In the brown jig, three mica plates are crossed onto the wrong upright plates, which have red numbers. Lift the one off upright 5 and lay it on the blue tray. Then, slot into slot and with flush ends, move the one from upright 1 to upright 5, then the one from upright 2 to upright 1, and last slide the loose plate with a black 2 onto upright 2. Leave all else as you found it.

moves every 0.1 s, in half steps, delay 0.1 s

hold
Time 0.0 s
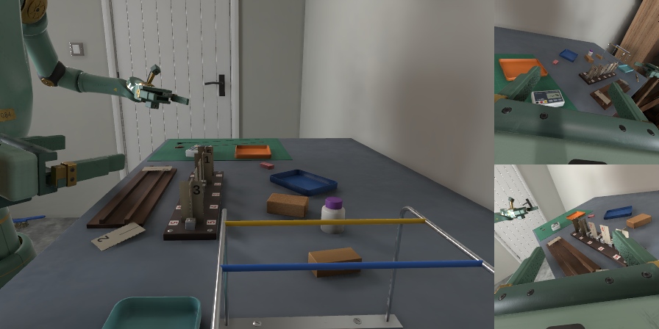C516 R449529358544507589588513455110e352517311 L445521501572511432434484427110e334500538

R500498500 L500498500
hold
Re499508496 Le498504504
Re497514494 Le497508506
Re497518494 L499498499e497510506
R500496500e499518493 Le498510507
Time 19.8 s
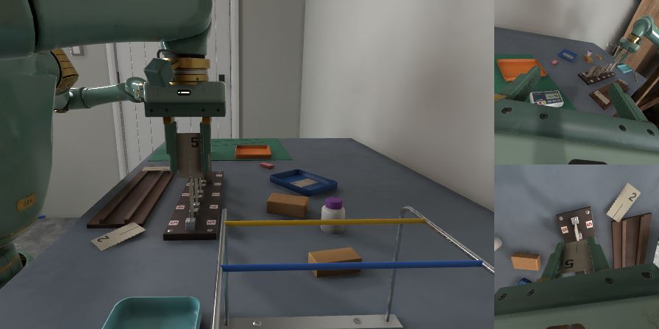C516 R482539366500600499400499496035e431494315 L445521501572511432433484427110e334524543

R500506500
hold
hold
hold
R500512500
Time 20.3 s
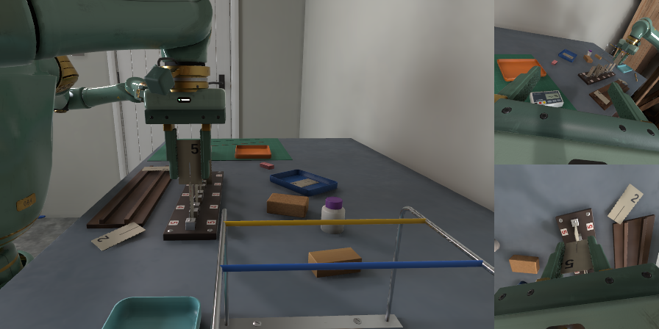C516 R481542365500600498400500496035e431495315 L445521501572511432433484427110e334524543

R500526503
R500534503
R500530503
R500526500
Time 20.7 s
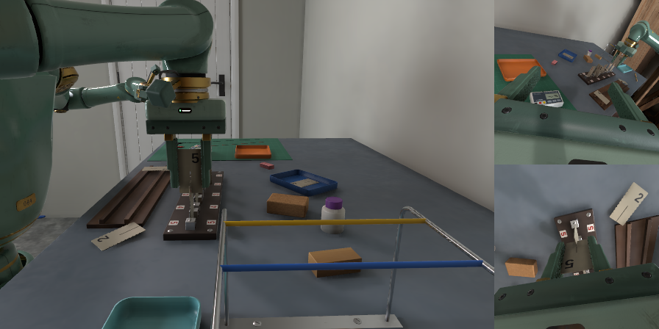C516 R481545366499600498400499496035e431497315 L445521501572511432433484427110e334524543

R500520500
hold
hold
R500500500
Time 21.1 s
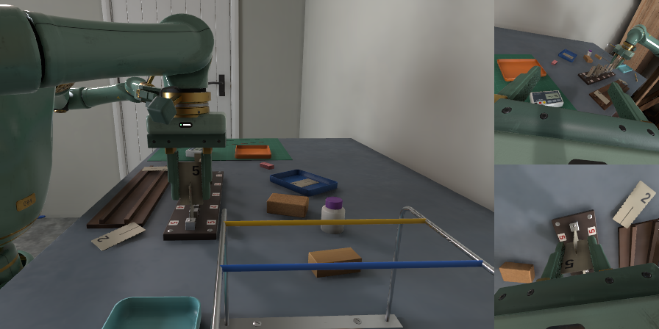C516 R481550366500600498400500496035e431500315 L445521501572511432433484427110e334524543

hold
R500502500
R500520500
R500536500
R500538500
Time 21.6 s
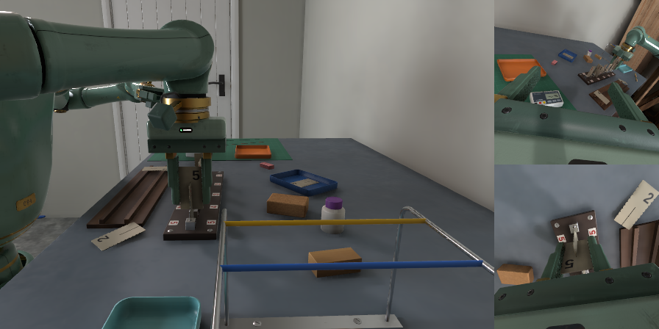C516 R481553366500600498400500496036e431501315 L445521501572511432433484427110e334524543

R500528500
R500514500
R500506500500500500516
hold
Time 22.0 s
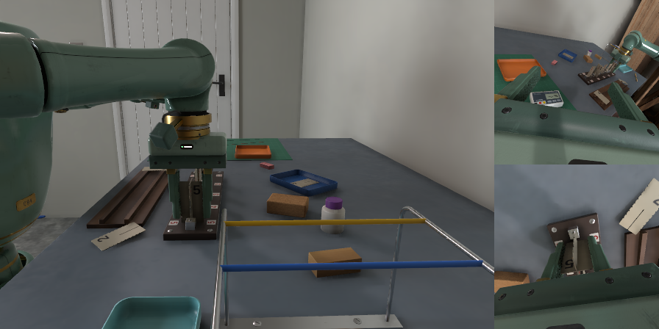C516 R481558366500600498400500496035e431504315 L445521501572511432433484427110e334524543

hold
hold
hold
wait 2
R499486499
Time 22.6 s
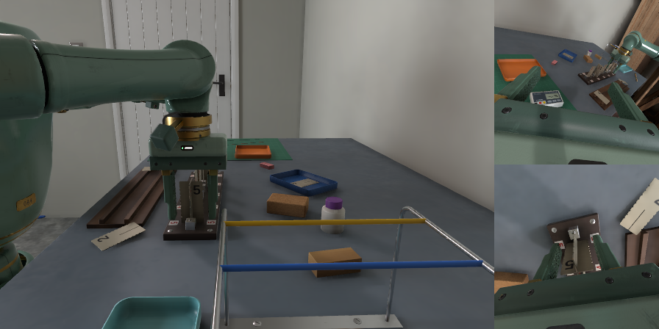C516 R482559366500600498400499496051e431504315 L445521501572511432433484427110e334524543

R499472499
R499458501
R499446501
R499438501
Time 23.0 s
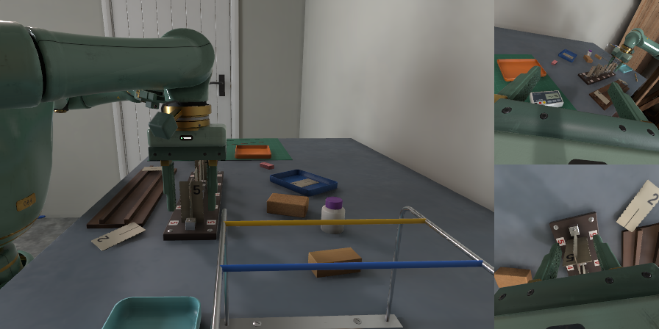C516 R481554366500600498400500496051e431502315 L445521501572511432433484427110e334524543

R500436506
R498448537
R497462573
R494478597
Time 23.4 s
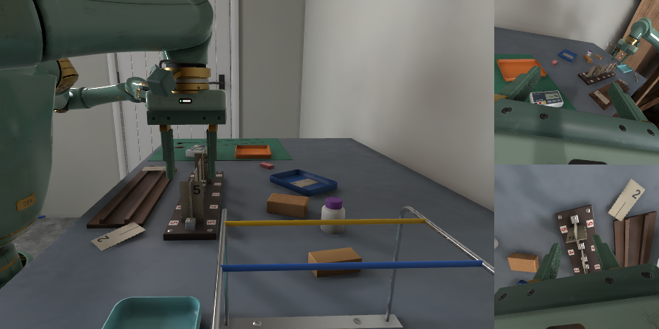C516 R481541369500600499400500496051e432494317 L445521501572511432433484427110e334524543

R494486606503500500500
R495494607
R495498607
R497502606
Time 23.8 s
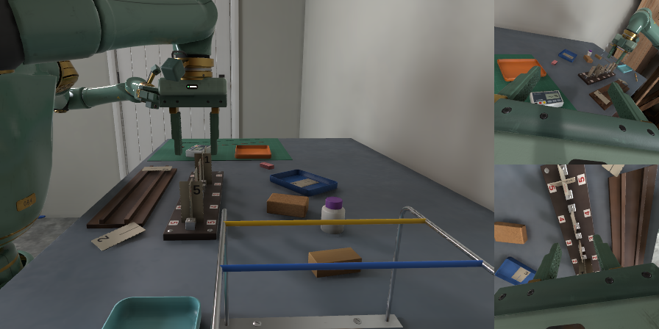C516 R481538388500600499400499496051e439493332 L445521501572511432433484427110e334524543

R495504599
R497510576501502499500
R498512551
R499508525
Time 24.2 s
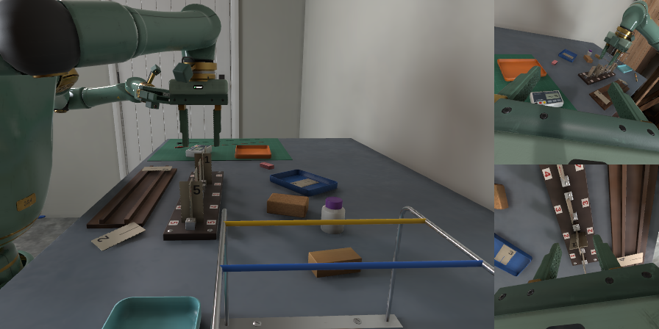C516 R480539409499600499400499496051e443493350 L445522501572511432433484427110e334524543

hold
hold
hold
hold
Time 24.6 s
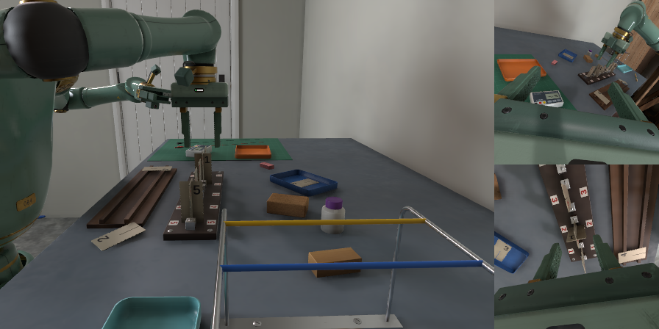C516 R480540414500600500400500497051e443494353 L445521501572511432433484427110e334524543

R499524499
R499550499
R500568497501498501500
R500570500500498500494
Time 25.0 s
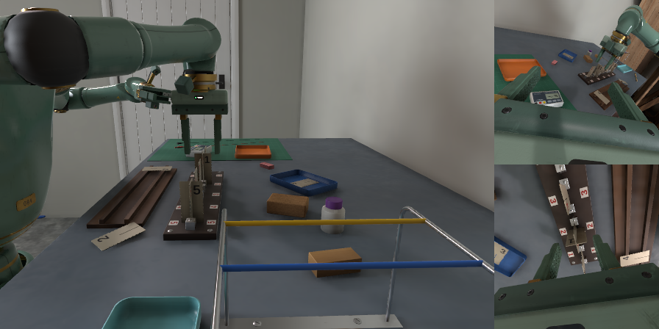C516 R480545414500600500400500497051e443497352 L445521501572511432433484427110e334524543

R499558499
R497538500500500500500
R500516500
R500504500
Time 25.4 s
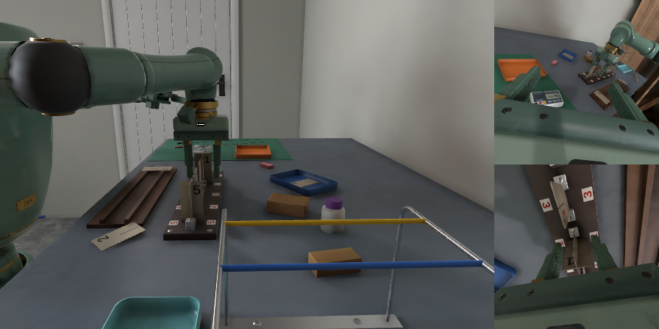C516 R480557414500600500400500496045e443505352 L445521501572511432433484427110e334524543

hold
R499498499500500500460
R499498499500500500460
R500500500500500500465
